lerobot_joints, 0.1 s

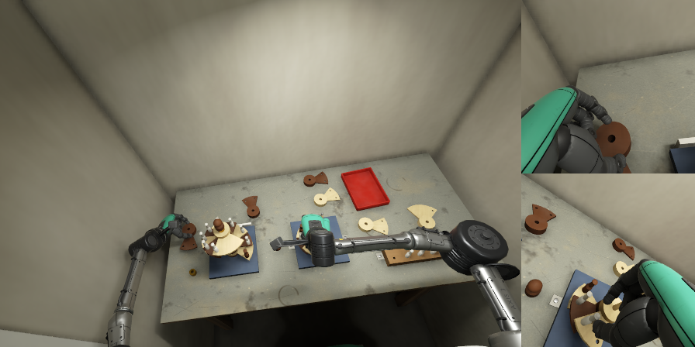R joints 88 17 -81 107 46 -100 93, 470 49 993, 2 3 -100, 99 -16 1, 12, tips 15 28 125, 15 66 125, 6 44 70, -10 40 62, -22 40 56. L joints 89 67 -100 63 118 -33 5, 620 464 893, 11 -41 -91, -97 -26 0, 26, tips 15 -18 124, 17 -75 125, 6 -43 69, -10 -40 61, -21 -40 55. Torso joints 259. Base. Camera 158 139 1741, 62 2 -79, -11 -99 -12
{"right_j1.pos": 87.9, "right_j2.pos": 17.1, "right_j3.pos": -81.2, "right_j4.pos": 107.3, "right_j5.pos": 46.0, "right_j6.pos": -100.3, "right_j7.pos": 92.7, "right_grip.pos": 13, "right_thumb_x.pos": 15.3, "right_thumb_y.pos": 27.7, "right_thumb_z.pos": 124.6, "right_index_x.pos": 15.2, "right_index_y.pos": 66.1, "right_index_z.pos": 125.0, "right_middle_x.pos": 6.5, "right_middle_y.pos": 43.6, "right_middle_z.pos": 69.9, "right_ring_x.pos": -10.1, "right_ring_y.pos": 40.4, "right_ring_z.pos": 61.6, "right_little_x.pos": -21.7, "right_little_y.pos": 39.6, "right_little_z.pos": 56.1, "left_j1.pos": 88.9, "left_j2.pos": 66.8, "left_j3.pos": -100.3, "left_j4.pos": 63.4, "left_j5.pos": 118.2, "left_j6.pos": -33.5, "left_j7.pos": 4.6, "left_grip.pos": 27, "left_thumb_x.pos": 14.7, "left_thumb_y.pos": -18.5, "left_thumb_z.pos": 124.3, "left_index_x.pos": 16.5, "left_index_y.pos": -75.2, "left_index_z.pos": 125.4, "left_middle_x.pos": 6.1, "left_middle_y.pos": -43.4, "left_middle_z.pos": 68.6, "left_ring_x.pos": -9.5, "left_ring_y.pos": -39.9, "left_ring_z.pos": 60.8, "left_little_x.pos": -20.8, "left_little_y.pos": -39.7, "left_little_z.pos": 55.4, "t1.pos": 259.2, "forward.pos": 0.0, "left.pos": 0.0, "turn_left.pos": 0.0}

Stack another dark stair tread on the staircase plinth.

{"right_j1.pos": 89.3, "right_j2.pos": 23.7, "right_j3.pos": -77.8, "right_j4.pos": 115.4, "right_j5.pos": 49.8, "right_j6.pos": -100.4, "right_j7.pos": 88.3, "right_grip.pos": 12, "right_thumb_x.pos": 15.5, "right_thumb_y.pos": 28.3, "right_thumb_z.pos": 124.9, "right_index_x.pos": 15.0, "right_index_y.pos": 66.1, "right_index_z.pos": 124.9, "right_middle_x.pos": 6.5, "right_middle_y.pos": 43.6, "right_middle_z.pos": 71.9, "right_ring_x.pos": -10.1, "right_ring_y.pos": 40.4, "right_ring_z.pos": 63.6, "right_little_x.pos": -21.7, "right_little_y.pos": 39.6, "right_little_z.pos": 58.1, "left_j1.pos": 95.2, "left_j2.pos": 69.1, "left_j3.pos": -101.0, "left_j4.pos": 66.9, "left_j5.pos": 113.3, "left_j6.pos": -38.1, "left_j7.pos": 10.0, "left_grip.pos": 11, "left_thumb_x.pos": 16.7, "left_thumb_y.pos": -41.5, "left_thumb_z.pos": 118.3, "left_index_x.pos": 17.5, "left_index_y.pos": -52.2, "left_index_z.pos": 119.4, "left_middle_x.pos": 6.1, "left_middle_y.pos": -43.4, "left_middle_z.pos": 65.6, "left_ring_x.pos": -9.6, "left_ring_y.pos": -40.0, "left_ring_z.pos": 58.6, "left_little_x.pos": -20.8, "left_little_y.pos": -39.7, "left_little_z.pos": 53.4, "t1.pos": 258.6, "forward.pos": 0.0, "left.pos": 0.0, "turn_left.pos": 0.0}
